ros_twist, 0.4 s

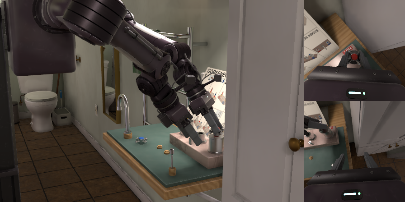R 400 -319 168, 57 -6 -82, -10 -100 0, 61. L 570 -194 136, 38 -38 -84, -70 -71 1, 34. Base. Camera -127 -1214 522, 40 89 -23, 91 -41 -1

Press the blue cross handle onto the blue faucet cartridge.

right_twist: {linear: {x: 0.002, y: 0.045, z: -0.011}, angular: {x: 0.00, y: -0.01, z: 0.13}}
right_gripper: {position: 0.061}
left_twist: {linear: {x: -0.002, y: 0.003, z: 0.046}, angular: {x: 0.00, y: 0.00, z: 0.00}}
left_gripper: {position: 0.034}
cmd_vel: {linear: {x: 0.000, y: 0.000}, angular: {z: 0.000}}
